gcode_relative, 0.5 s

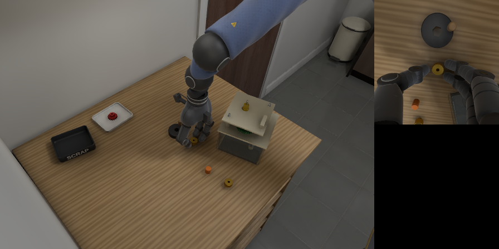R 727 -55 28, 1 0 -100, -7 -100 0, 30, tips 0 -26 177, 15 26 178, -15 26 178. Base. Camera 386 428 754, 41 -53 -74, -77 -63 3

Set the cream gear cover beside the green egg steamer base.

G91 G1 X-6.8 Y-4.0 Z83.4 A0.2 B0.0 C-13.1 S29.8
